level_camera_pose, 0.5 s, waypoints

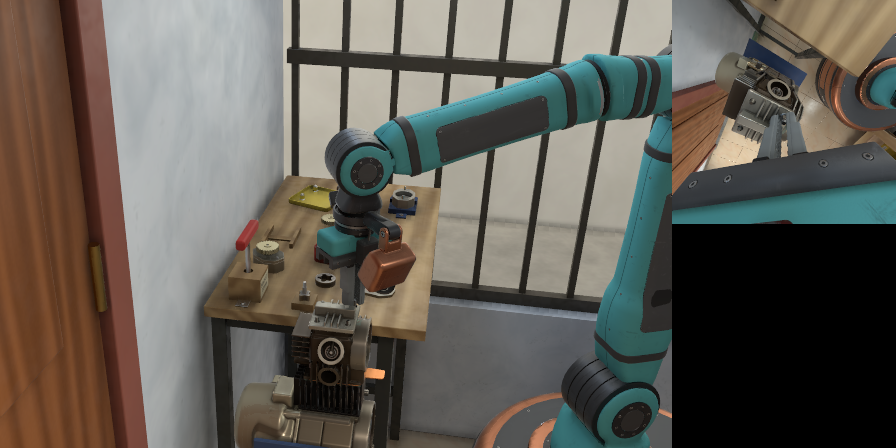R 42 592 1005, 0 100 0, 84 0 54, 9. Base. Camera 712, 1 42 91, 100 -3 0
R510648501500600500584500554009 B500500500

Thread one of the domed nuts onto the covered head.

R510649501500600500578500437000
